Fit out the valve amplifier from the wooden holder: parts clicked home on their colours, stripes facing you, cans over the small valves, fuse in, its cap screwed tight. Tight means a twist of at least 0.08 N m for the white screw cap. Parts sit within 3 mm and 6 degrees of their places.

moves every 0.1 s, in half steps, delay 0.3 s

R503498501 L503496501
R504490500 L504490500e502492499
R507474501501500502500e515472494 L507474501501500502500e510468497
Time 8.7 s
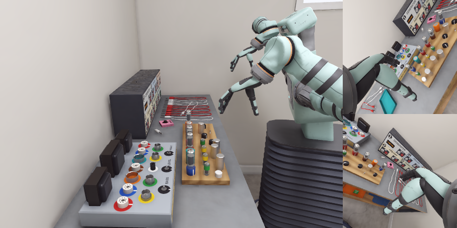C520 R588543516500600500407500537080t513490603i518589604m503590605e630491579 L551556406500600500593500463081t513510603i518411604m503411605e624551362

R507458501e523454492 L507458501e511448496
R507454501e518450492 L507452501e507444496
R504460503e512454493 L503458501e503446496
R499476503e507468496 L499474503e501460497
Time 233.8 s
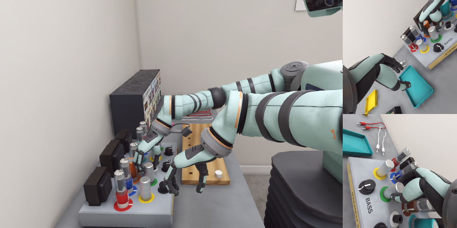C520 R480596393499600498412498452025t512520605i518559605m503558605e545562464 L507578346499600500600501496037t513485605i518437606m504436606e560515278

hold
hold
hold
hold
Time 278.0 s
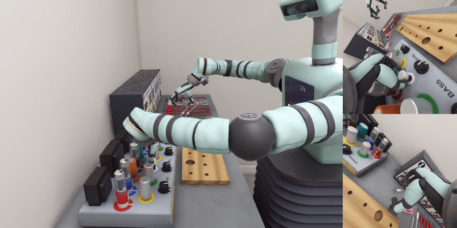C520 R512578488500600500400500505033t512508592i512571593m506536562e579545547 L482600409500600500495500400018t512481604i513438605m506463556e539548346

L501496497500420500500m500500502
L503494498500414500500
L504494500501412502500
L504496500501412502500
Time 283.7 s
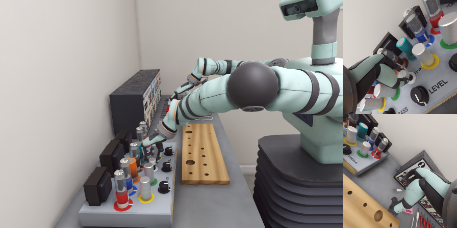C520 R512578488500600500400500505033t512508592i512571593m506536562e579545547 L482600409500600499600500495009t513475604i513445605m505462553e539523349

L504496500500542500500
L504494500500546500500
L503494498500534500500
L504494500502516499500e501500497
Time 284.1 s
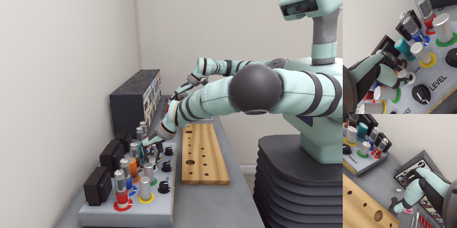C520 R512578488500600500400500505033t512508592i512571593m506536562e579545547 L482600409500600499599500485009t513475604i513445605m505462553e539524347

L504494500
hold
hold
L504494500500518500500
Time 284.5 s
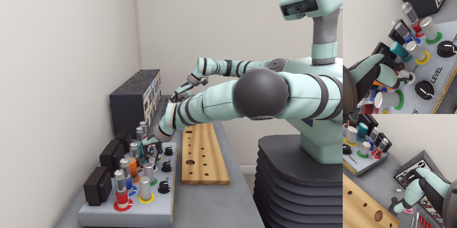C520 R512578488500600500400500505033t512508592i512571593m506536562e579544547 L482600409500600499592500461009t513475604i513445605m505462553e540525343

L504494500500538500500
L504494500500546500500
L504494500500542500500
L504494500500526500500
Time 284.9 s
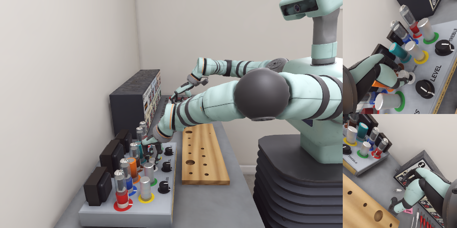C520 R512578488500600500400500505033t512508592i512571593m506536562e579544547 L482600409500600500588500452009t513475604i513445605m505462553e541525342

hold
hold
Lt502478492i504523490
L504494500500504500500
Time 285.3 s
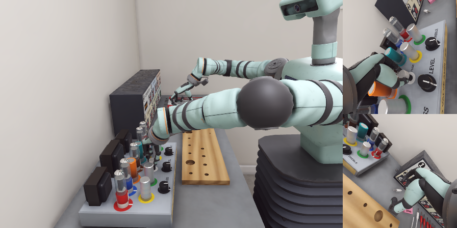C520 R512578488500600500400500505033t512508592i512571593m506536562e579544547 L482600409500600500573500432009t513475604i513445605m505462553e541528339

L504494500500520500500
L506494499500536500500
L505494497500544500500
L505494497500542500500
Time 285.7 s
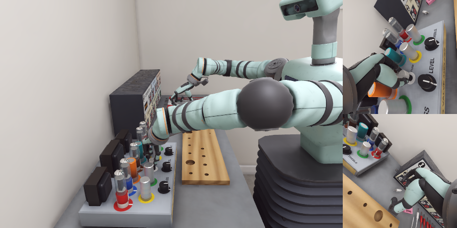C520 R512578488500600500400500505033t512508592i512571593m506536562e579544547 L482600410500600500572500431009t513475604i513446605m505462553e541529339

L506494499500526500500
hold
hold
L506494499498520501500
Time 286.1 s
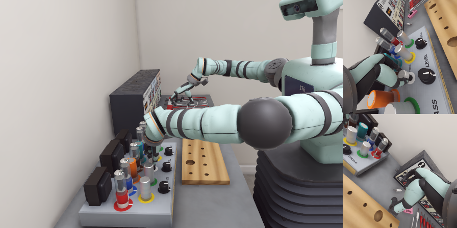C520 R511578488500600500400500505033t512508592i512571593m506536562e579544547 L482600409500600500547500412009t513475604i513445605m505462553e541537337

L506494499498540501500
L505496497500544500500
L505496497500542500500
L506494499500526500500
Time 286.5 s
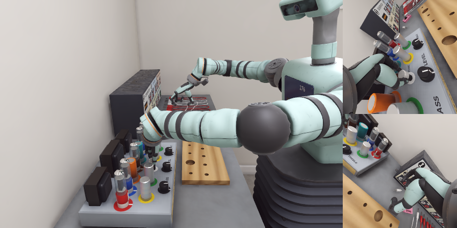C520 R512578488500600500400500505033t512508592i512571593m506536562e579544547 L482600410500600500536500407009t512475604i513445605m505462553e541539338

hold
hold
L505494497498520501500
L505494497498540501500
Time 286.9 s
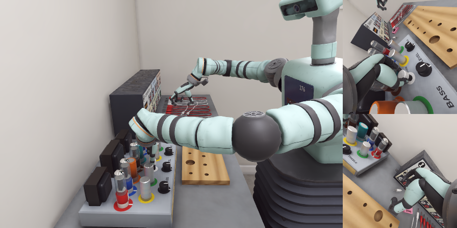C520 R511578488500600500400500505033t512508592i512571593m505536562e579544547 L482600410500600501513501401009t512475604i513445605m505462553e540545342

L506494499497546499500
L506494499497542499500
L505494497500526500500
hold
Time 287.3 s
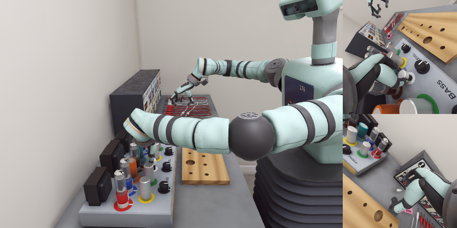C520 R512578488500600500400500505033t512508592i512571593m505536562e579544547 L482600410500600500494500400009t512475604i513445605m505462553e539547345

hold
Lt503483495i503518494
Lt501494499i501506499
Lt500501500i500499500
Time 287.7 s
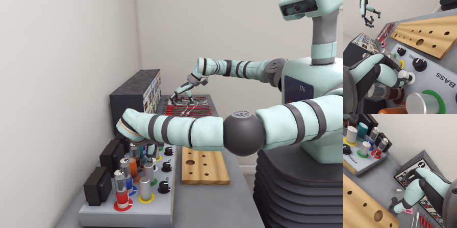C520 R512578488500600500400500505033t512508592i512571593m506536562e579544547 L482600410500600501478501403009t512475604i513445605m505462553e538549352

Lt500501500i500499500
L505496497t500501500i500499500
Lt500502500i500498500
Lt501506500i501496500m500500501
Li500495500m500501505
Li500498500m500502506
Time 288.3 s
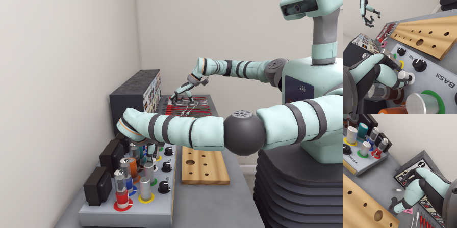C520 R512578488500600500400500505033t512508592i512571593m506536562e579544547 L482600410500600501478500402013t511477605i512443605m505462553e537549352

Lt501501500m500501506
L503496498500494500500m500500505
L502496499498460501500
L502498499498424501500
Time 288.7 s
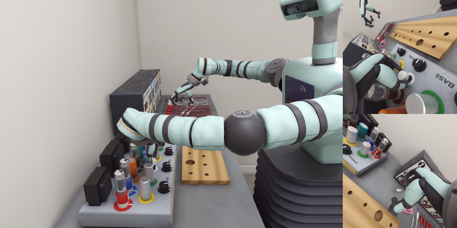C520 R512578488500600500400500505033t512508592i512571593m506536562e579545547 L482600409500600500478500402019t512483605i513438606m505463557e537548352

L505496497500410500500
L505496497503408501500
L502496499503408501500
L503496501503410501500
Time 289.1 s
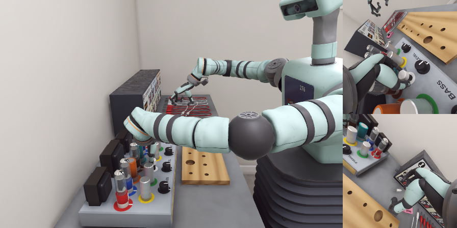C520 R512578488500600500400500505033t512508592i512571593m506536562e579545547 L482600410500600499508499400019t513483605i513439606m505464562e539546343

L504496503500412500500
L503496501500410500500
L502496499501408502500
L502496499501406502500
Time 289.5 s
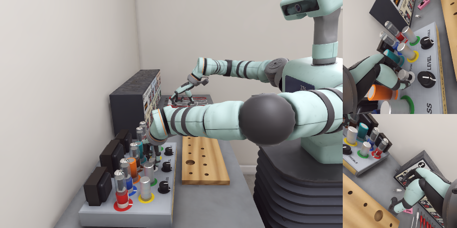C520 R512578488500600500400500505033t512508592i512571593m506536562e579545547 L482600409500600499570499429019t513483605i513439606m505464562e541533338

L499496498500406500500
L500496500500404500500e486486586
L503496501498404501500
L503496501497406499500
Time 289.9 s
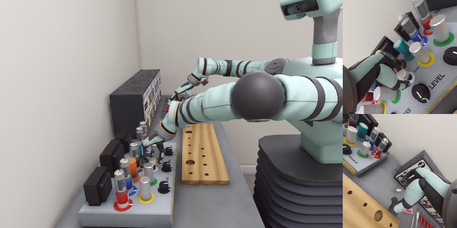C520 R512578488500600500400500505033t512508592i512571593m506536562e579545547 L482600409501600500600499490019t513483605i513439606m505463562e539527346

L502494499499406498500
L504496500499408498500
L504496500499438498500
L504498500500476500500
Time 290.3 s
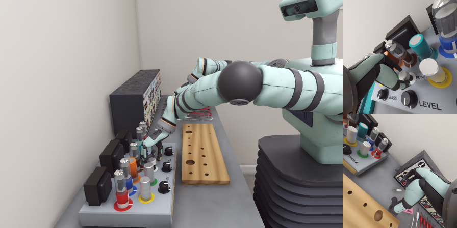C520 R512578488500600500400500505033t512508592i512571593m505536562e578545547 L482600409500600501586500551019t513483605i513439606m505463562e537524364

hold
Lt500498500i500502500
Lt500494500i500506500
hold
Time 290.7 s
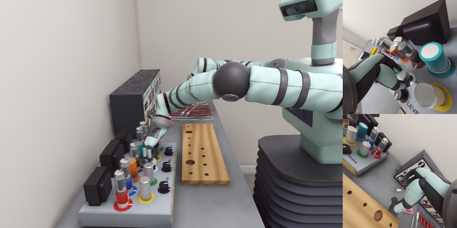C520 R512578488500600500400500505033t512508592i512571593m506536562e578545547 L482600410500600500547499588019t513483605i513439606m505463562e537526377

Lt500495500i500506500
Lt499500500i501506500
Lt500494498i501508498
Lt501485496i502515495m500500498
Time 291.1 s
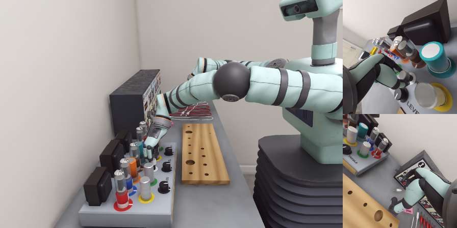C520 R512578488500600500400500505033t512508592i512571593m506536562e578545547 L482600410500600500547499588013t513479605i513443606m505463562e537527377

Lt502478492i503521491m500500497
Lt502478492
L502496499500516500500t503476491i504522491m500500497
L502496499500534500500t504476491i505523490
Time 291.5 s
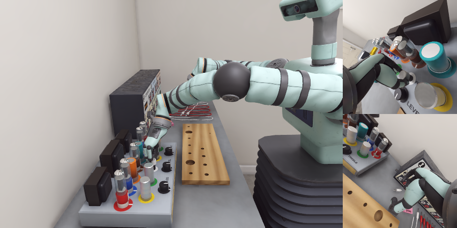C520 R512578488500600500400500505033t512508592i512571593m506536562e578545547 L482600409500600500547499588010t513478604i513446605m505463561e537527377

L502494499500542500500m500500497
L502494499500544500500
L502494499501530502500t503478492i504522491m500500497
L502494499501512502500t502482495i503518494
